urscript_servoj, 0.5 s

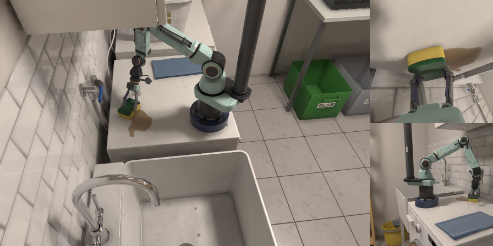R joints 65 57 -26 113 -57 9 -81, 182 -305 330, 56 12 -82, -21 98 0, 44. Camera 700 427 1215, -51 -41 -76, -62 78 0
servoj([1.1392, 0.9870, -0.4501, 1.9748, -1.0018, 0.1505, -1.4132])
rq_move(132)

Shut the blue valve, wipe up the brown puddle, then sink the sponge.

servoj([1.1343, 0.9992, -0.4435, 1.9874, -0.9927, 0.1261, -1.4142])
rq_move(137)
